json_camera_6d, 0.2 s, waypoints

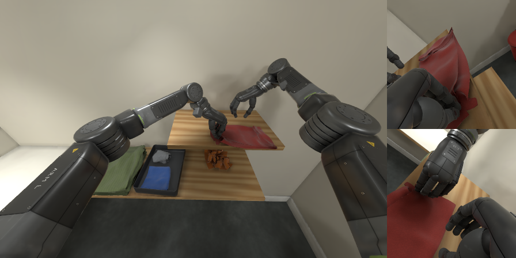R 222 -66 605, -5 81 58, -99 -9 5, 29, tips 15 25 124, 21 69 125, 4 69 125, -12 69 121, -27 72 109. L 103 31 575, 4 81 59, -100 5 0, 0, tips 14 -45 124, 21 -51 126, 5 -46 125, -13 -47 121, -27 -49 109. Base. Head 0 35. Camera 706, 0 -81 -58
{"right": {"position": [0.222, -0.066, 0.605], "rotation": [-0.091, 0.576, -0.812, -0.995, -0.093, 0.046], "gripper": 0.029, "thumb": [0.015, 0.025, 0.124], "index": [0.021, 0.069, 0.125], "middle": [0.004, 0.069, 0.125], "ring": [-0.012, 0.069, 0.121], "little": [-0.027, 0.072, 0.109]}, "left": {"position": [0.103, 0.031, 0.575], "rotation": [0.036, 0.586, -0.810, -0.998, 0.055, -0.004], "gripper": 0.000, "thumb": [0.014, -0.045, 0.124], "index": [0.021, -0.051, 0.126], "middle": [0.005, -0.046, 0.125], "ring": [-0.013, -0.047, 0.121], "little": [-0.027, -0.049, 0.109]}, "base": [0.000, 0.000, 0.000], "head": [0.001, 0.618]}

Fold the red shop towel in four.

{"right": {"position": [0.222, -0.066, 0.605], "rotation": [-0.091, 0.576, -0.812, -0.995, -0.093, 0.046], "gripper": 0.029, "thumb": [0.015, 0.026, 0.124], "index": [0.021, 0.068, 0.125], "middle": [0.004, 0.069, 0.125], "ring": [-0.012, 0.070, 0.122], "little": [-0.027, 0.071, 0.109]}, "left": {"position": [0.103, 0.023, 0.570], "rotation": [0.036, 0.586, -0.809, -0.998, 0.056, -0.004], "gripper": 0.000, "thumb": [0.017, -0.062, 0.116], "index": [0.020, -0.038, 0.121], "middle": [0.004, -0.042, 0.123], "ring": [-0.013, -0.047, 0.121], "little": [-0.027, -0.049, 0.109]}, "base": [0.000, 0.000, 0.000], "head": [0.001, 0.618]}
